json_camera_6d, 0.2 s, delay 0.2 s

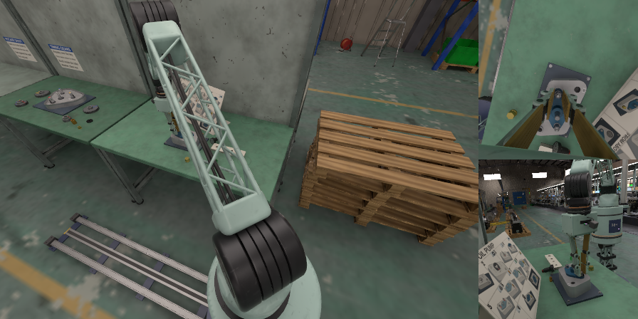R -405 -189 1240, 1 70 72, 19 -71 68, 22. Base. Camera 859, 0 -70 -72
{"arm": {"position": [-0.405, -0.189, 1.240], "rotation": [-0.983, -0.127, 0.135, 0.185, -0.706, 0.684], "gripper": 0.022}, "base": [0.000, 0.000, 0.000]}

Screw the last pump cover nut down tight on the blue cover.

{"arm": {"position": [-0.405, -0.189, 1.240], "rotation": [-0.889, 0.335, -0.313, -0.458, -0.638, 0.619], "gripper": 0.022}, "base": [0.000, 0.000, 0.000]}
